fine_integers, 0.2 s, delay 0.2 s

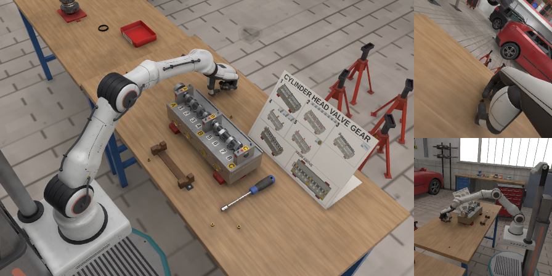R 843 152 -3, 0 0 -100, 100 3 0, 6, tips 24 47 155, 25 85 156, 9 62 105, -14 57 94, -30 56 85. Base. Camera -43 -783 1178, 43 49 -76, 75 -66 0
84253,15184,-289,-21929,-22493,-4,561,2415,4677,15452,2529,8542,15561,916,6193,10505,-1393,5707,9397,-3026,5553,8471,0,0,0

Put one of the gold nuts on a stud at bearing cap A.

84043,15213,78,-21920,-22481,41,617,2409,4836,15451,2477,8607,15715,905,6250,10550,-1402,5713,9428,-2980,5534,8530,-1,-11,1
